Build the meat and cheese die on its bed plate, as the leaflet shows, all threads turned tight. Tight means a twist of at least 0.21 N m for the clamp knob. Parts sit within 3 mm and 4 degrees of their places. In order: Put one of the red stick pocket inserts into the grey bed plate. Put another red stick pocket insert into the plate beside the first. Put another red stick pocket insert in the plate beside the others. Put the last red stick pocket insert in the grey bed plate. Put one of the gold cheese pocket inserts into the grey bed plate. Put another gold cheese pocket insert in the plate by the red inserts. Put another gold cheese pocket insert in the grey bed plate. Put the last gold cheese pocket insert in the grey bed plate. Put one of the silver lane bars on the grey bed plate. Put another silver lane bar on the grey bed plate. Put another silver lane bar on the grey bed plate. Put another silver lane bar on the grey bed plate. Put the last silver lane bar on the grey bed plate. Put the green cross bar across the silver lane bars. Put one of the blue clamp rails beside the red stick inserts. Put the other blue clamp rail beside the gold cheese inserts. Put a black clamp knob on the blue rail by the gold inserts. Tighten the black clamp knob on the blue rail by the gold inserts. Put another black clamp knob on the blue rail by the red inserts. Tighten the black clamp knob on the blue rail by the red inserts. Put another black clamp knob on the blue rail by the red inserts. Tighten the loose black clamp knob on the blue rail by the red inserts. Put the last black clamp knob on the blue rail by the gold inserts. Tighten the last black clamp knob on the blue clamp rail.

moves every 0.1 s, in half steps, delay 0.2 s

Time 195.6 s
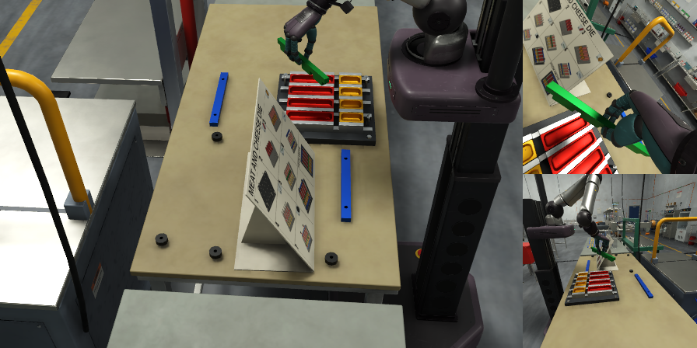C544 R521745618501600499412500453009t515533625i524557625m507557626r490543556l478542551e521632578

hold
R514510505502508501500
R528524511502516501500
R548544518502528501500
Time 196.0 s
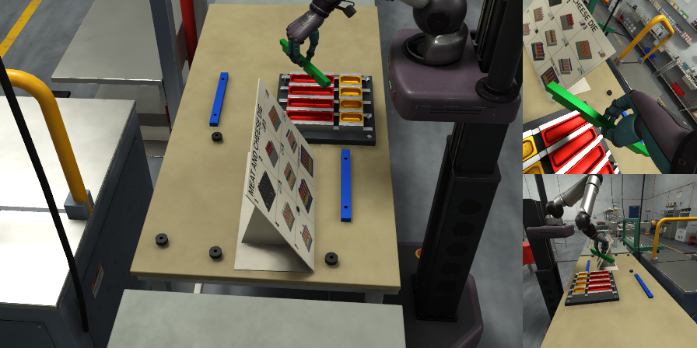C544 R522747619500600500411500454009t515533625i524557625m507557626r490543556l478542551e520633579

R561556524503536503500
R573566527503544503500t501520493m498487493e497560572
R578570529503546503500e501570581
R578574529503546503500
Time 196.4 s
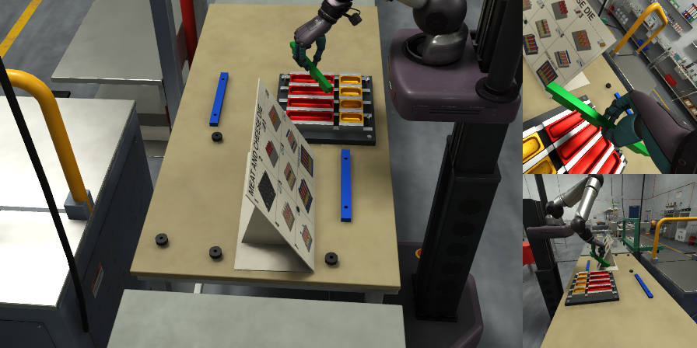C544 R528753621499600501406500466009t515533625i524557625m507557626r490543556l478542551e520637585

R576572529503546503500
R565570523503540503500
R554566518504532501500
R535558512503520500500
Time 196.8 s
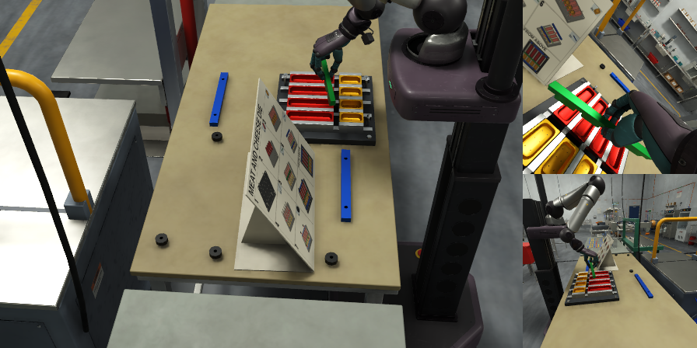C544 R541766627498600503400498492009t515533625i524557625m505556625r490543556l478542551e521649600

R519548506
R509530502500504500500
R504514498
hold
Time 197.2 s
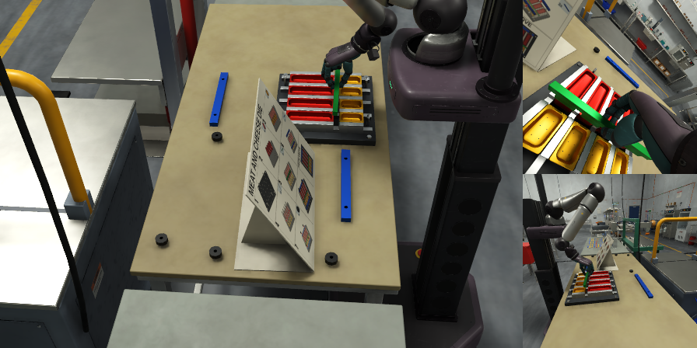C544 R548777629498600504400498507009t515533625i524557625m505556625r490543556l478542551e523660609

hold
hold
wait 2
R501502498497496492500
R498506499493494483500
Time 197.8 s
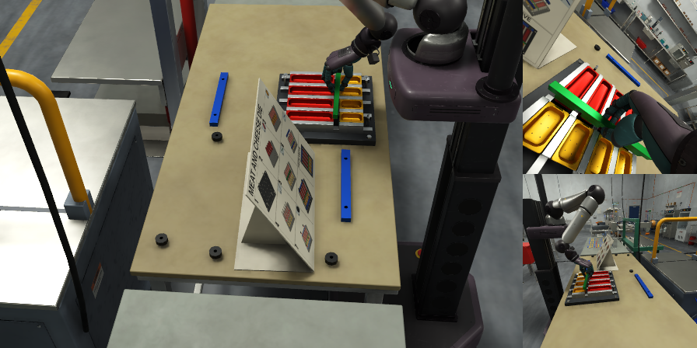C544 R548779629498600504400498508009t515533625i524557625m505556625r490543556l478542551e523662610

R496508499493494478500
R496508499496496480500
R498508499498498487500e484502475
R500508500
